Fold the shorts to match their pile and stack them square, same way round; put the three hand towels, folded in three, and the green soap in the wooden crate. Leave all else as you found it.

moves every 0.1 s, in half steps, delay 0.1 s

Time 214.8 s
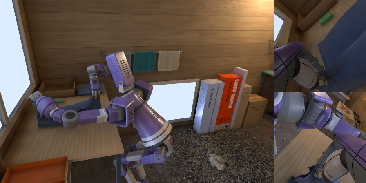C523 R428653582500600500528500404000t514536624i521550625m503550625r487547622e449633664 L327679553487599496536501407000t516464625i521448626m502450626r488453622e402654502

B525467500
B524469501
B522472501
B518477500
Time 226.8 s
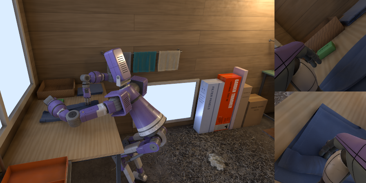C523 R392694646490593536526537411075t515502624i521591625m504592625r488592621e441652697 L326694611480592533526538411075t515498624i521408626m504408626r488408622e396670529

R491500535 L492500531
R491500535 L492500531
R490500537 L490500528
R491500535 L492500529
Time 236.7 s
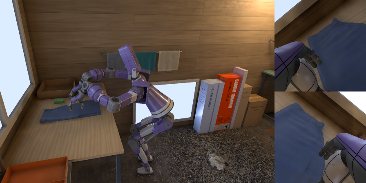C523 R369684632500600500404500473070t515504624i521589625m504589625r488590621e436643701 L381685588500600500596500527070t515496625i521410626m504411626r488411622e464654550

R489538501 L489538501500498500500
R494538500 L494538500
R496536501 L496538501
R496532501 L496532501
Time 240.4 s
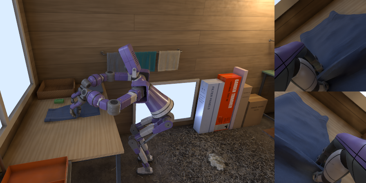C523 R366699633500600500404500473010t514530625i522555627m504556627r488553622e435651700 L378699589499600500596501528012t515473625i522446626m504445625r487449622e463659551

Ri499492498m500492499r500495500 Li499502499m500505500
Rt501507498i499495498m500497498r500495500 Lm500506500
Rt502522494i498490496m500495496 Lm500506499
Rt503534488i498483492m501492494 Lt501482496i499510497m500504498
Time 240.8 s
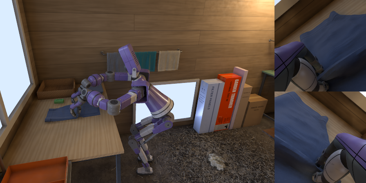C523 R366699633500600500404500473006t515531625i521551626m504553626r487548622e436651700 L378699589499600500596501528011t515474625i521447626m504449626r487453622e463659551

Rt504538483i498479490m501489494 Lt503470490i499517493m500507495
Lt504462484i498522490m501509494
Lt504464484i498521490m501510494
hold
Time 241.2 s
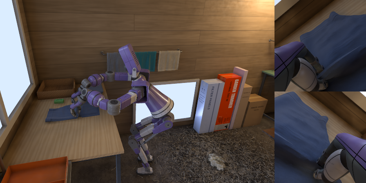C523 R366699633500600500404500473003t515534624i520551626m505552625r487548622e436651700 L378699589499600500596501528004t515469624i522450625m504450625r487453622e463659551

Rt505536483
Ri498478489 Lt504464485i498521490m501511495
Lt504464484
Li498522489
Lt504463484m500512494
hold
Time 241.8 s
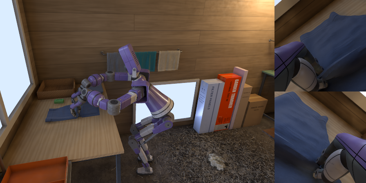C523 R366699633500600500404500473002t515534625i522551626m505552625r487548622e436651700 L378699589499600500596501528004t515469624i521450626m505450626r487453622e463659551

Li497522489
hold
Lm501512493
Lt504462483
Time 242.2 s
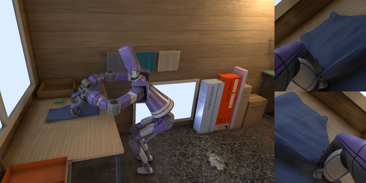C523 R366699633500600500404500473002t516534625i522551626m505552625r487548622e435651700 L378699589499600500596501528004t515469625i522450626m504450626r487453622e463659551

Lm500513493
Lt504462483m497512494
hold
hold
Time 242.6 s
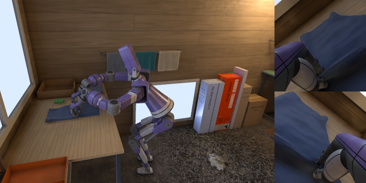C523 R366699633500600500404500473002t516534625i522551626m505552625r487548622e436651700 L378699589499600500596501528003t515469625i522450625m502451626r487453622e463659551

Lt504461483m503512494
hold
hold
hold
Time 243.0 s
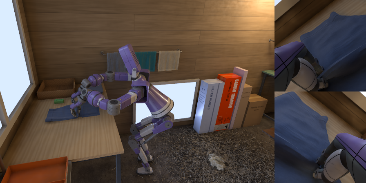C523 R366699633500600500404500473002t516534625i522551626m505552625r487548622e435651700 L378699589499600500596501528003t516469625i522450625m508451626r487453622e463659551

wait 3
R498496499 L502500501
R498486499499500502500e501482502 L502490501500500500500
R500474500e501480504 L500478500499500502500m497513493
R500466500499500502500e501484504 L500466500499500504500e502484501
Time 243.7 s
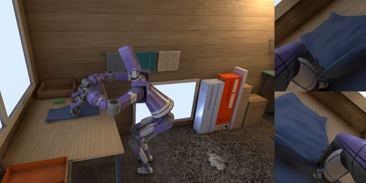C523 R366698633499600500404499473002t516534625i522551626m505552625r487548622e436650700 L379698589500600500596500528003t516468625i522450625m508450627r487453622e463658551

R500464500499500504500e501484504 L502462501
R500460500499500504500e503480505 L500460500499500504500
R502458501499500504500e503476505 L500458500
R500458500499500504500 L500458500499502504500
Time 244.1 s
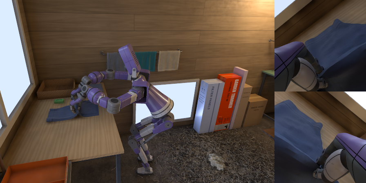C523 R366689633497600499404496472002t516534625i522551626m505552625r487548622e436644701 L379689589497600499596504528003t515468625i522450626m502451627r487453622e463654551

R500464500 L502462501499500504500
R500466500499500502500 L502466501
R500470500499500504500 L500470500499500502500
R502476501 L500476500
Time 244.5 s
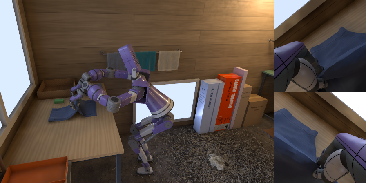C523 R366681633494600498404494473002t516534625i522551626m505552625r487548622e437641701 L379681589494600499596506528003t515468625i522450626m502451627r487453622e463652551

R502486501 L500488500499500502500
R500496500 L500496500
hold
hold
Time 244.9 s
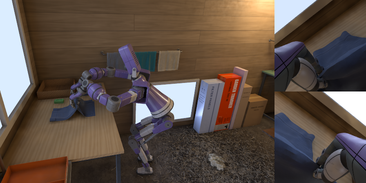C523 R366678633493600498404493473002t516534625i522551626m505552625r487548622e437640701 L379678589493600498596507528003t515468625i522450626m502451627r487453622e463652551

hold
R500494500 L500494500
R500488500499500502500 L500488500499500502500
R500484500 L500484500
R500482500499500502500 L500482500499500502500
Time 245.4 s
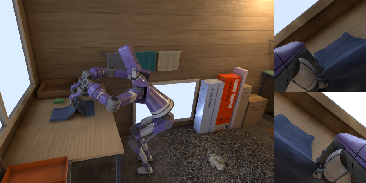C523 R366677633493600498404492473002t516534625i522551626m505552625r487548622e437640701 L379677589493600498596508528003t515468625i522450626m502451627r487453622e463652551

R502478501499500504500 L500478500499500504500
R502476501499500504500 L502476501
R501474502499500504500 L502474501499500504500
R500472500499500504500 L502472501499500504500
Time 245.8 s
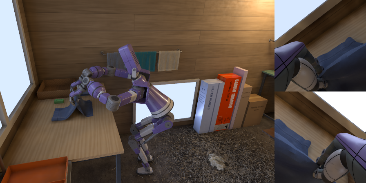C523 R366672633490600497404490473002t516534625i522551626m505552625r487548622e437638702 L379672589491600497596510528003t515468625i522450626m502451627r487453622e463650551

R500470500499500504500 L502468501499500504500
R501466502499500504500 L502466501499500504500
R501464502498500506500 L501466502498500506500
R501464502498500506500e507478506 L501464502498500506500
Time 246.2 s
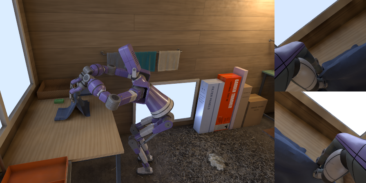C523 R366665633487599496405487473002t516534624i522551626m505552625r487548622e438635703 L379665589487599497595513528003t515468625i522450626m502451627r487453622e463649552

R502462501498500506500e508476502 L502462501498500506500
R502460501498500506500 L502460501498500506500
R504458501498500506500 L502458501498500506500e501482502
R503458503498500506500 L501458502498500506500
